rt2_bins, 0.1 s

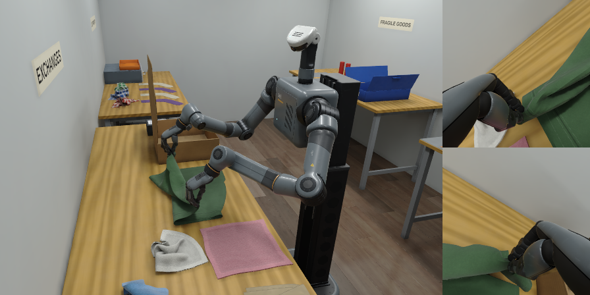R 616 -194 170, 1 1 -100, 98 -22 1, 0, tips 16 36 124, 24 51 125, 6 53 126, -13 48 120. L 545 162 110, 0 0 -100, -100 -5 0, 0, tips 16 -41 123, 24 -54 126, 6 -53 126, -13 -48 121. Base. Camera 708 1300 860, -21 -89 -41, -98 22 1

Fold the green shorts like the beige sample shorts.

0 128 128 128 128 128 128 255 128 128 128 128 128 128 128 128 128 128 128 128 128 128 128 128 128 128 255 128 128 128 128 128 128 128 128 128 128 128 128 118 128 128
